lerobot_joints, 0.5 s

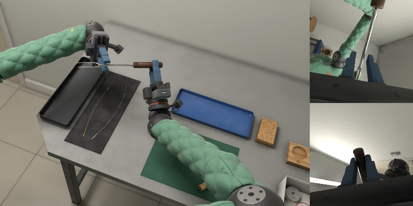R joints -52 116 23 109 110 65 90, 835 -466 251, 82 29 49, 37 37 -85, 18. L joints 79 -7 -73 46 -9 100 18, 770 -320 280, -87 -46 19, 26 -9 96, 24. Torso joints 561. Camera 55 -527 1018, 63 3 -78, 16 -98 9
{"right_j1.pos": -51.8, "right_j2.pos": 116.3, "right_j3.pos": 23.1, "right_j4.pos": 109.1, "right_j5.pos": 109.9, "right_j6.pos": 65.4, "right_j7.pos": 89.5, "right_grip.pos": 17, "left_j1.pos": 79.0, "left_j2.pos": -6.8, "left_j3.pos": -73.0, "left_j4.pos": 46.3, "left_j5.pos": -8.8, "left_j6.pos": 100.4, "left_j7.pos": 18.3, "left_grip.pos": 22, "t1.pos": 560.8}

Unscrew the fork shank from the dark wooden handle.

{"right_j1.pos": -51.9, "right_j2.pos": 116.3, "right_j3.pos": 23.2, "right_j4.pos": 109.2, "right_j5.pos": 110.0, "right_j6.pos": 65.5, "right_j7.pos": 89.5, "right_grip.pos": 0, "left_j1.pos": 100.1, "left_j2.pos": -9.9, "left_j3.pos": -90.6, "left_j4.pos": 46.8, "left_j5.pos": -40.9, "left_j6.pos": 106.6, "left_j7.pos": 4.5, "left_grip.pos": 22, "t1.pos": 561.3}
